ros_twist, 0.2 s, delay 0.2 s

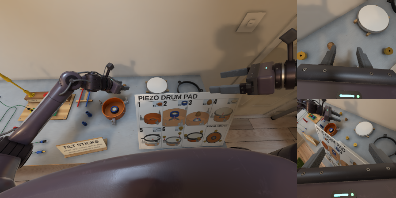R 337 -277 1137, 49 61 -62, 63 -74 -24, 110. L 565 71 899, 45 -51 -73, -74 -67 1, 50. Base. Camera 122 -11 1426, 53 -8 -85, -14 -99 0

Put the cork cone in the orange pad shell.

right_twist: {linear: {x: 0.000, y: 0.000, z: 0.000}, angular: {x: 0.00, y: 0.00, z: 0.00}}
right_gripper: {position: 0.110}
left_twist: {linear: {x: 0.082, y: -0.008, z: -0.115}, angular: {x: 0.02, y: 0.03, z: 0.15}}
left_gripper: {position: 0.050}
cmd_vel: {linear: {x: 0.000, y: 0.000}, angular: {z: 0.00}}
